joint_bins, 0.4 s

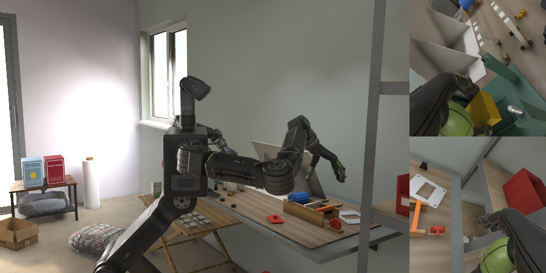R joints 85 39 -62 106 -121 96 -123, 527 -154 240, 0 0 -100, 100 0 0, 96, tips 15 -12 123, 21 106 124, 4 106 125, -13 107 122, -28 104 102. L joints 60 109 -84 73 148 -67 -108, 259 644 90, 15 10 -98, -63 78 -2, 43, tips 16 -18 124, 23 -76 125, 7 -76 125, -10 -43 56, -22 -41 51. Torso joints 348. Base. Camera 58 -1393 571, 2 99 -14, 100 -2 0

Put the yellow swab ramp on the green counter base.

128 128 128 128 128 128 128 255 128 128 128 128 128 128 128 128 128 128 128 128 128 128 128 131 120 106 123 139 140 113 77 128 128 128 128 128 128 128 128 128 128 128 128 128 128 128 128 128 128 128
